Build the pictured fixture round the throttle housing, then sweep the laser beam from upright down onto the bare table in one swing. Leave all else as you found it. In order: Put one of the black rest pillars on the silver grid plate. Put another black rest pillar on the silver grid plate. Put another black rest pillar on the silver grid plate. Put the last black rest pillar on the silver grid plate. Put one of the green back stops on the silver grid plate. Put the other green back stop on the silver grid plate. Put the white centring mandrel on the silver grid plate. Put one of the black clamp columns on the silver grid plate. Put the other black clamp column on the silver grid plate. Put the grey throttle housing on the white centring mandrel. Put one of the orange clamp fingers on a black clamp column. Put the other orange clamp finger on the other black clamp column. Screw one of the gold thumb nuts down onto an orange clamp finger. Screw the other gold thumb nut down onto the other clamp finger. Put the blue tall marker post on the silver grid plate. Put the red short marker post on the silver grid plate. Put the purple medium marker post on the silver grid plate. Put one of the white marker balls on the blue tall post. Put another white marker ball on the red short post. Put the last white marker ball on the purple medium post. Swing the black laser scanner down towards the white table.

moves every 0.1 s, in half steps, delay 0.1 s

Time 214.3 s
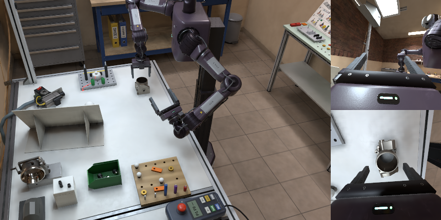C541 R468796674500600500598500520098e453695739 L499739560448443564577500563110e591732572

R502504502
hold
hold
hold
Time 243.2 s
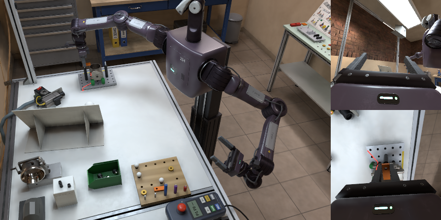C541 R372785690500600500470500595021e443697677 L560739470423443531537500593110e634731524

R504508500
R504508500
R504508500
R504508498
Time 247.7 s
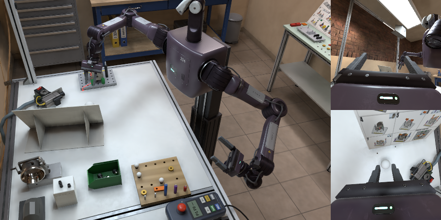C541 R404762602484594472403479485032e451695685 L560739470424443531537500593110e634731524

R586480413496442506500
R587480417498442506500
R587486423502442504500e465466454
R586496433508444504500e462454437
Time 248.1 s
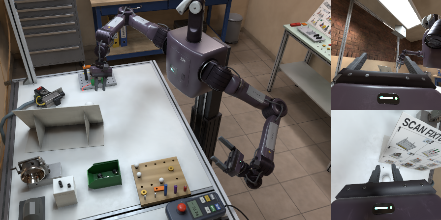C541 R423758583493593465420473446032e444689677 L560739470424443531537500593110e634731524

R584508443514446503500
R573518456516454503500
R558524470516462503500
R541522483512474503500
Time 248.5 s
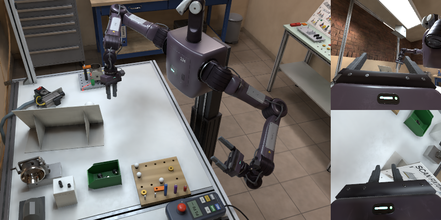C541 R438760572501596473444478420032e438682664 L560739470424443530537500593110e634731524

R525514492508484502500
R512508499504492500500
hold
hold
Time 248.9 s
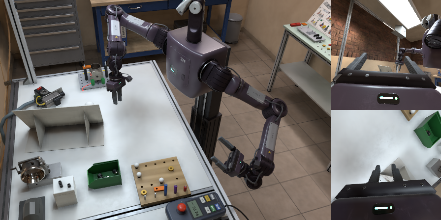C541 R444764569503598480457483411032e435680655 L560739470424443530537500593110e634731524

hold
hold
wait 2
R500500506
hold
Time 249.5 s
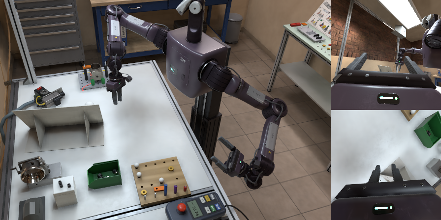C541 R444764569504598480457483411032e435680655 L560739470424443530537500593110e634731524

R500498504
hold
hold
B501503503
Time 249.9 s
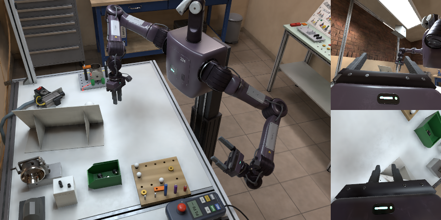C541 R444764569504598480457483411032e435680655 L560739470424443531537500593110e634731524

B505513510
B510526520
B513538530
B516546536
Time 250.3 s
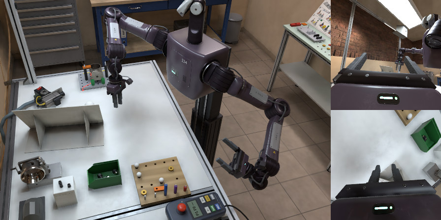C541 R448764555505598479462483409032e434680638 L569738462422443526532500595110e641731518

B517550539
B516548537
B514542532
B511531525
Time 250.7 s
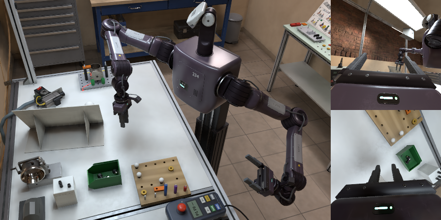C541 R461764520507598481472484405032e437680604 L592740441420443517521499598110e656731509

B506518515
hold
hold
hold
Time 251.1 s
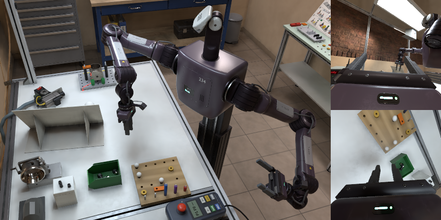C541 R464764514507598481475483405032e438680598 L597739439419443515519500598110e660731507

hold
hold
hold
hold
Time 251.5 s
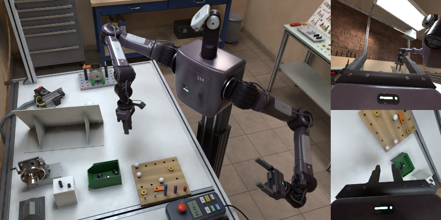C541 R463764514507598481475483405032e438680597 L597739439419443515519500598110e659731507

hold
hold
hold
R511510489502496502504
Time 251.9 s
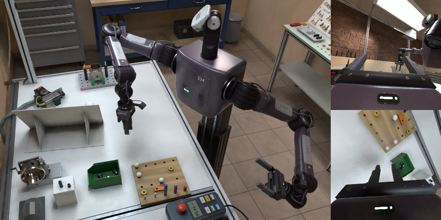C541 R464764514507598481475483405032e438680597 L597739439419443515519500598110e659731507

R524524471506492502500
R537540452510488505500
R548554437512482507500
R559562428513478509500
